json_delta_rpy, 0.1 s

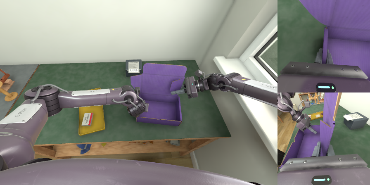R 550 -149 119, 0 88 -47, 100 -1 0, 19. L 487 42 23, 52 0 -85, -2 -100 -1, 9. Base. Head 6 54. Camera 126 6 673, 58 6 -81, 10 -100 0

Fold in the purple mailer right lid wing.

{"right": {"grip": 0.06}, "left": {"grip": 0.06}}
